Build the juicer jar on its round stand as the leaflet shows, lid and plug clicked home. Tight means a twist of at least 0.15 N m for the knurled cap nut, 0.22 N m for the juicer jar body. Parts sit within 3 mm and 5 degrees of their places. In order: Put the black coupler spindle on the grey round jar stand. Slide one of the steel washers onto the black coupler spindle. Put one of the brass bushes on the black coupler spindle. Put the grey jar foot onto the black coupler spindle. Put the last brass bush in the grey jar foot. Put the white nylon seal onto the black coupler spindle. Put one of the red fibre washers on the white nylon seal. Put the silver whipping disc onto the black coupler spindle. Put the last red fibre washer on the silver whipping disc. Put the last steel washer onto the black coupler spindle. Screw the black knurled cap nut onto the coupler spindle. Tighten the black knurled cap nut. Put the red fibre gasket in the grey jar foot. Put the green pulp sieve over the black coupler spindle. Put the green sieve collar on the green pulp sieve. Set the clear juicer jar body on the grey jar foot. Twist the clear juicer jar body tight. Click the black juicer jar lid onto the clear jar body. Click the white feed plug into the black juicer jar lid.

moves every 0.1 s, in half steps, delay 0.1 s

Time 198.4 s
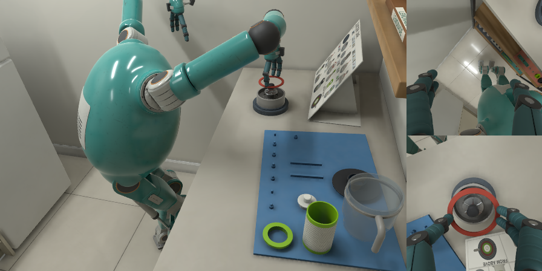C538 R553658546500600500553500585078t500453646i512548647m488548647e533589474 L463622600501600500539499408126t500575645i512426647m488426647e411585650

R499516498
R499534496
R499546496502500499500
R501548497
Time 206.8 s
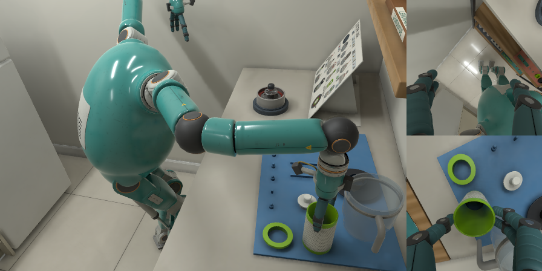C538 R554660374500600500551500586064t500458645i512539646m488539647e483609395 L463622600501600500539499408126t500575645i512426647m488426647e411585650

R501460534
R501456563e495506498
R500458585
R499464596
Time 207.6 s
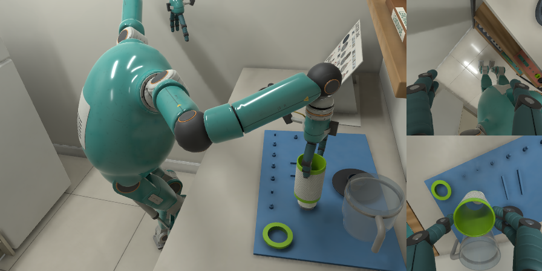C538 R554644409500600500551500586064t500458645i512539646m488539647e483608395 L463622600501600500539499408126t500575645i512426647m488426647e411585650

R501478601500502500500e532492512
R500478604
R500478604
R500480604
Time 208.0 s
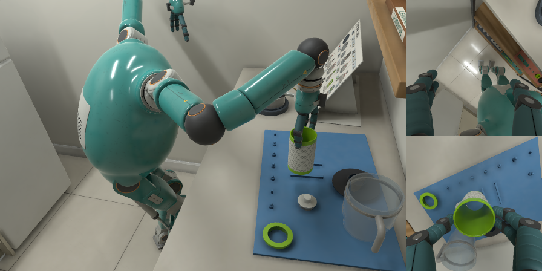C538 R554639431500600499552501586064t500458645i512539646m488539647e491605399 L463622600501600500539499408126t500575645i512426647m488426647e411585650

R500480604
R501482601
R501482601
R500482604
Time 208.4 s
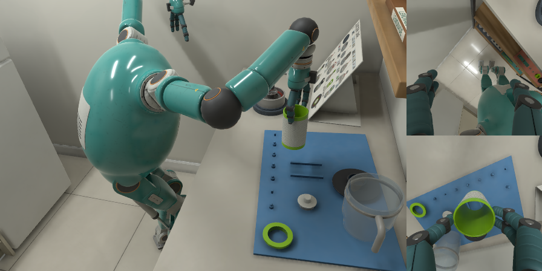C538 R554635451500600499552501586064t500458645i512539646m488539647e498600403 L463622600501600500539499408126t500575645i512426647m488426647e411585650

R500482604502502499500
R500484604
R500486604e546464560
R500486604
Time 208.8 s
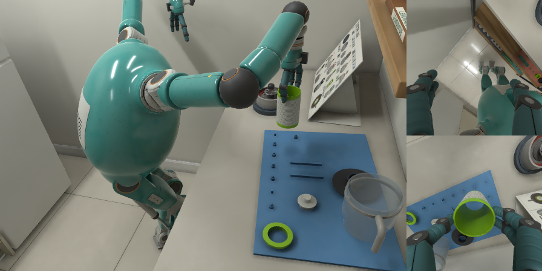C538 R553632474500600500552500585064t500458645i512539646m488539647e510594414 L463622600501600500539499408126t500575645i512426647m488426647e411585650

R500484604
R500488604
R501488606
R501490606e533472584
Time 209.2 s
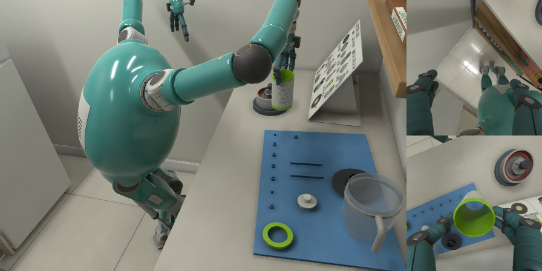C538 R553629497500600500552500585064t500458645i512539646m488539647e519587429 L463622600501600500539499408126t500575645i512426647m488426647e411585650

R500490604500502500500e528474586
R500490604e524480589
R500494604e521486592
R500498604e515488592
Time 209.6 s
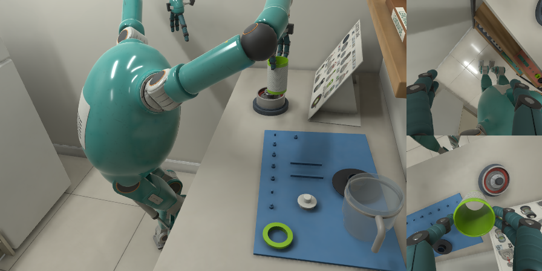C538 R553627520500600499553501585064t500458645i512539646m488539647e526582449 L463622600501600500539499408126t500575645i512426647m488426647e411585650

R500502604e511494593
R500508597e507502588
R501522570e506510561
R500530538e506512530
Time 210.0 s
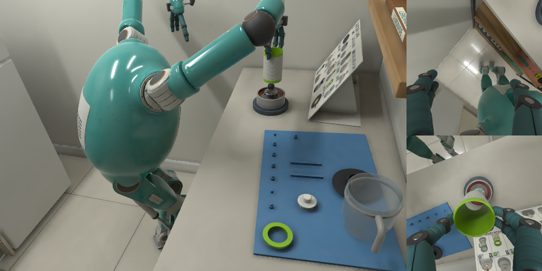C538 R553628542499600499553501585064t500458645i512539646m488539647e529581470 L463623600501600500539499408126t500575645i512426647m488426647e411585650

R500524513e505508507
R499516503e502504499
R500508500
R500502500
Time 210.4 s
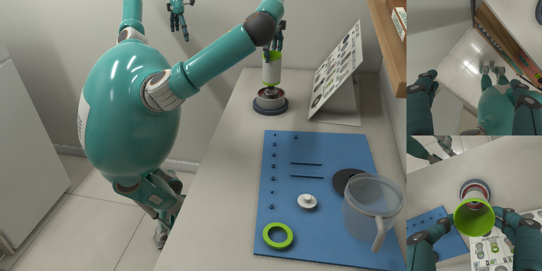C538 R553633545500600500553501585064t500458645i512539646m488539647e530583474 L463622600501600500539499408126t500575645i512426647m488426647e411585650

hold
hold
hold
R501512502
R501524502
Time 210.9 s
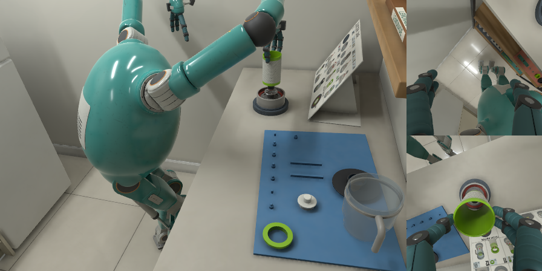C538 R553634545500600500553500585064t500458645i512539646m488539647e530583474 L463622600501600500539499408126t500575645i512426647m488426647e411585650

R499538503497500499500
R497546503497500497500
R495548504496500495500
R496540501498500494500
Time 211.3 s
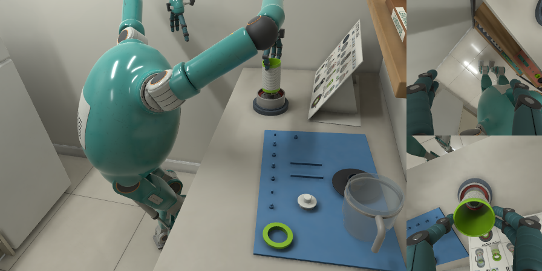C538 R552643546502600498553501585064t500458645i512539646m488539647e532586475 L463622600501600500539499408126t500575645i512426647m488426647e411585650

R496528501499500496500
R498520501
R498512501499500498500e498496501
R500508500
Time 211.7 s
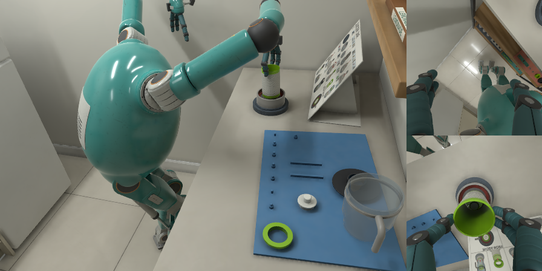C538 R552648546504600497553501585064t500458645i512539646m488539647e533588475 L463622600501600500539499408126t500575645i512426647m488426647e411585650

R498504501
R498506501
R497502503
R497502503
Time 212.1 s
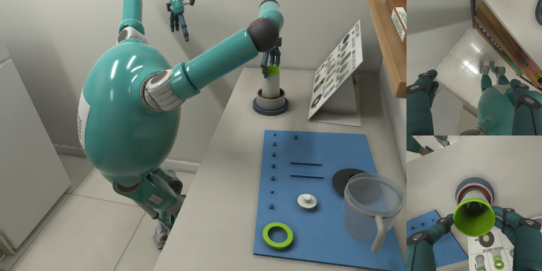C538 R551649546504600497553500585064t500458645i512539646m488539647e532587475 L463622600501600500539499408126t500575645i512426647m488426647e411585650

R502502499501500504500
R507502495504500505500
R510504492505500507500
R508506493505500507500
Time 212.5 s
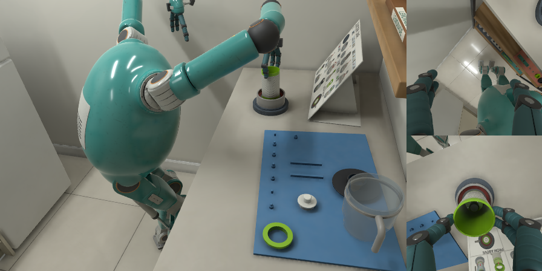C538 R552650546501600499553500585064t500458645i512539646m488539647e533589474 L463622600501600500539499408126t500575645i512426647m488426647e411585650

R505504496
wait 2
Rt500518497i500486498m500485498
Rt500506500i500495500m500495500
Rt500499500i500501500m500501500
Rt500498500i500502500m500502500
Rt500497500i500503500m500503500
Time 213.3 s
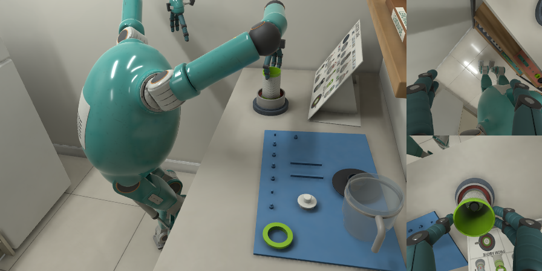C538 R553650545499600500553500585069t500456645i512541647m488542647e534589473 L463622600501600500539499408126t500575645i512426647m488426647e411585650

Rt500496500i500504500m500504500
Rt500492500i500509500m500509500
Rt500494500
hold
hold
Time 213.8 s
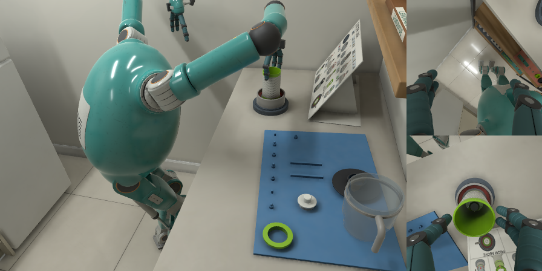C538 R553650545499600500553500585084t500449645i512549647m488550647e534589473 L463622600501600500539499408126t500575645i512426647m488426647e411585650

hold
hold
R500482500t500497500i500503500m500503500
R500464494
R495454468t500498500
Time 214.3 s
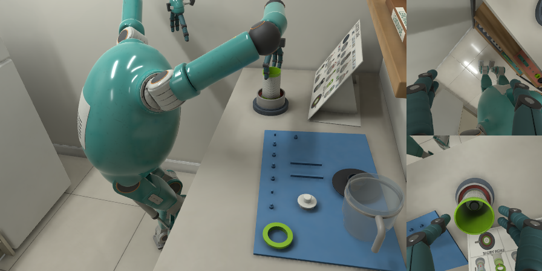C538 R553648545499600500553500585088t500447645i512552647m488552647e533589473 L463622600501600500539499408126t500575645i512426647m488426647e411585650

R490454436
R486466410e483482413
R484484393e478490400
R483496390e475502397
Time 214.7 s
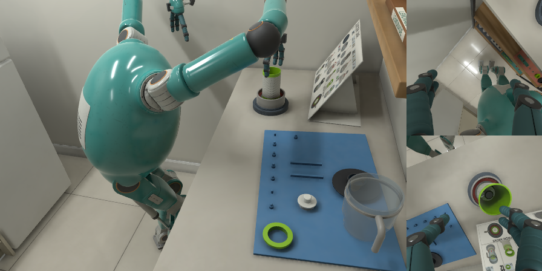C538 R551640530500600500553500585090t500446645i512553647m488553647e531585460 L463622600501600500539499408126t500575645i512426647m488426647e411585650

R483502390e470510396
R484510391e465516400
R484512391499498503500
R483514390
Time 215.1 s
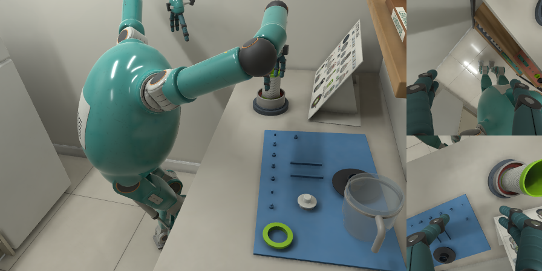C538 R547641505500600500553500585090t500446645i512553647m488553647e524587437 L463622600501600500539499408126t500575645i512426647m488426647e411585650

R484516391
R484518393
R484520391
R484520393
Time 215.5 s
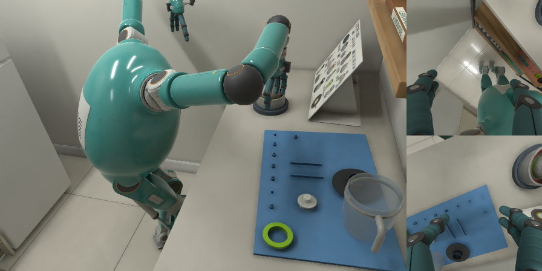C538 R544644481499600500552500585090t500446645i512553647m488553647e512594417 L463622600501600500539499408126t500575645i512426647m488426647e411585650

R484522391500498500500
R484522391
R482524394
R484526393e421542455
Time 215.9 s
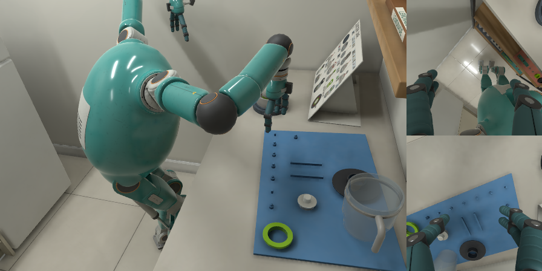C538 R540650454500600501552500586090t500446645i512553647m488553647e491604399 L463622600501600500539499408126t500575645i512426647m488426647e411585650

R485526395e424544463
R485528395
R482530394
R483530396e427512485
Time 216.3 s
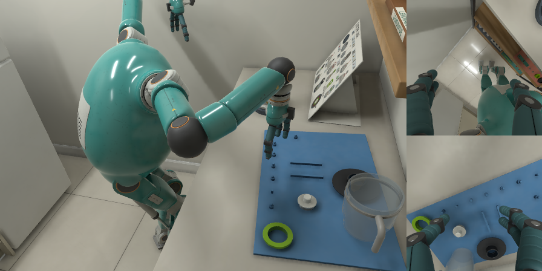C538 R537656434500600501552500586090t500446645i512553647m488553647e478611393 L463622600501600500539499408126t500575645i512426647m488426647e411585650

R484530393e433504491
R485532395e439492496
R485534395499498498500e447492499
R483536396e458500500
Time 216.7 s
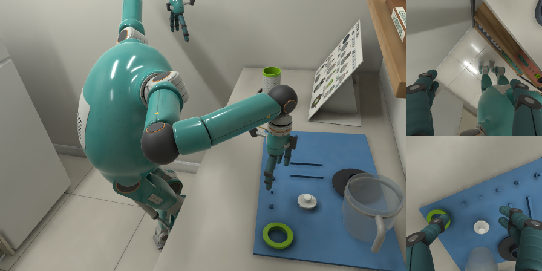C538 R534663410500600501552500586090t500446645i512553647m488553647e463612391 L463622600501600500539499408126t500575645i512426647m488426647e411585650

R484538398e470508500
R484542400e478510499
R487546407e485502501
R489546432e497486503
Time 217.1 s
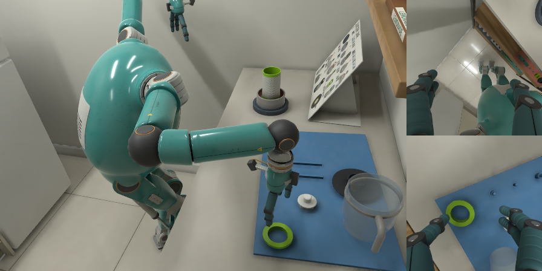C538 R530673386500600501551499586090t500446645i512553647m488553647e455613391 L463622600501600500539499408126t500575645i512426647m488426647e411585650

R493542456e503478503
R497528480e505482502
R500514494e507484502
R501508502e503492501
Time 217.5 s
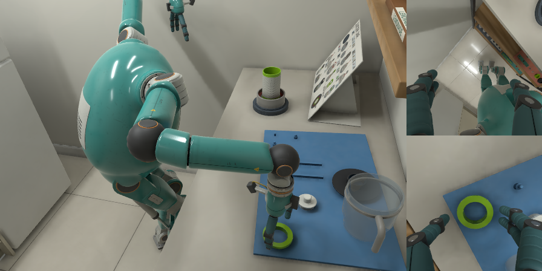C538 R529679379500600500551500586090t500446645i512553647m488553647e456610391 L463622600501600500539499408126t500575645i512426647m488426647e411585650

Re500498500
R500502500
R500500500
hold
hold
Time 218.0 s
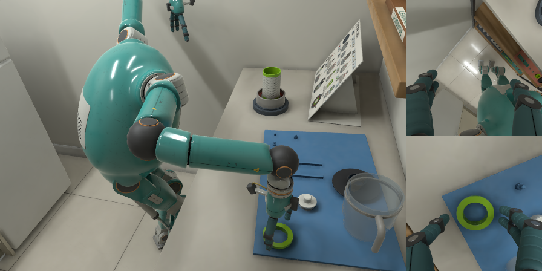C538 R529680380500600500551500586090t500446645i512553647m488553647e456609392 L463622600501600500539499408126t500575645i512426647m488426647e411585650

R504510499
R505520496e513492502
R504524499e513488502
R500520500e509490501
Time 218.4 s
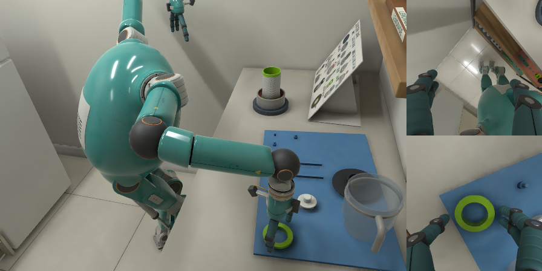C538 R530684379500600500551500586090t500446645i512553647m488553647e458607392 L463622600501600500539499408126t500575645i512426647m488426647e411585650

R500512500
hold
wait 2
Rt500507500i500495500m500496500
hold
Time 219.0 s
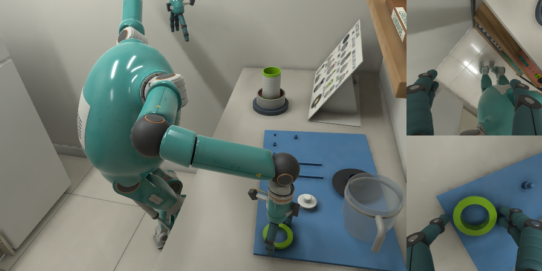C538 R530685379500600500551500586090t500446645i512553647m488553647e459607392 L463622600501600500539499408126t500575645i512426647m488426647e411585650

Rt500505500i500495500m500496500
Rt500501500i500495500m500496500
Ri500495500m500496500
Rt500501500i500495500m500495500
